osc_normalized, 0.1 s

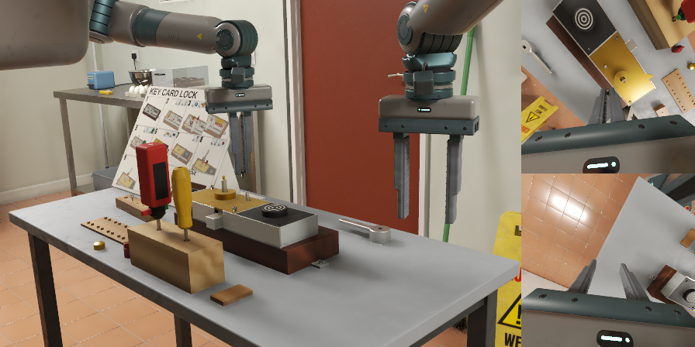R 516 -313 144, 0 0 -100, -34 94 0, 56. L 552 145 135, 0 0 -100, -87 50 0, 8. Base. Camera -209 -780 417, 64 73 -24, 74 -67 -5

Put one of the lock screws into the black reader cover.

[0.000, -0.002, 0.000, 0.000, 0.000, 0.000, 0.12, -0.026, -0.130, -0.011, 0.000, 0.000, 0.000, 1.00, 0.000, 0.000, 0.000]
